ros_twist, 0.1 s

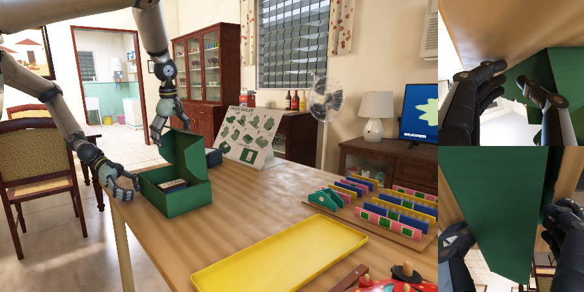R 574 21 222, 8 14 -99, -100 -3 -9, 95, tips 0 -57 145, 23 55 147, 0 55 147, -23 56 147. L 429 85 35, 45 -70 -56, 89 37 26, 15, tips 0 18 145, 23 -15 147, 0 -15 147, -23 -17 146. Base. Camera 214 -800 411, 54 80 -25, 82 -57 -4

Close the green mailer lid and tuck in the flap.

right_twist: {linear: {x: -0.075, y: -0.002, z: -0.015}, angular: {x: -0.02, y: 0.06, z: 0.00}}
right_gripper: {position: 0.095}
right_thumb: {thumb_x: 0.000, thumb_y: 0.000, thumb_z: 0.000}
right_index: {index_x: 0.000, index_y: 0.000, index_z: 0.000}
right_middle: {middle_x: 0.000, middle_y: 0.000, middle_z: 0.000}
right_ring: {ring_x: 0.000, ring_y: 0.000, ring_z: 0.000}
left_twist: {linear: {x: 0.000, y: 0.000, z: 0.000}, angular: {x: 0.00, y: 0.00, z: 0.00}}
left_gripper: {position: 0.000}
left_thumb: {thumb_x: 0.000, thumb_y: -0.043, thumb_z: -0.019}
left_index: {index_x: 0.000, index_y: 0.028, index_z: -0.007}
left_middle: {middle_x: 0.000, middle_y: 0.024, middle_z: -0.009}
left_ring: {ring_x: 0.000, ring_y: 0.028, ring_z: -0.004}
cmd_vel: {linear: {x: 0.000, y: 0.000}, angular: {z: 0.00}}
